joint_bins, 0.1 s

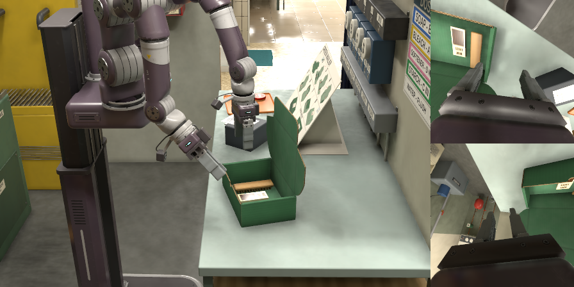R joints 50 1 60 119 -31 -46 -26, 335 -385 192, 68 -23 -70, 0 95 -31, 33. L joints -38 43 16 94 0 27 56, 388 -71 134, 0 0 -100, -31 95 0, 81. Torso joints 852. Base. Camera 435 -1665 909, -8 89 -44, 100 7 -3

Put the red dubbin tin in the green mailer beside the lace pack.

128 128 128 128 128 128 128 89 138 121 132 138 129 120 121 220 128 128 128 128
